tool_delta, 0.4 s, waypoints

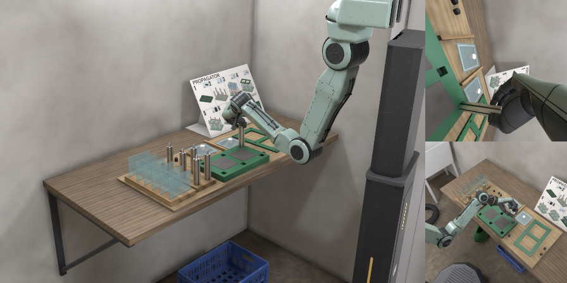R 128 898 2170, 49 71 51, -72 0 69, 15, tips 20 40 148, 30 74 150, 8 74 149, -14 51 68. Base. Camera 1913, 0 41 91, 100 0 0

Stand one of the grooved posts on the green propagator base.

R506499507499501501485t501514496i499493498m500494498r500499501
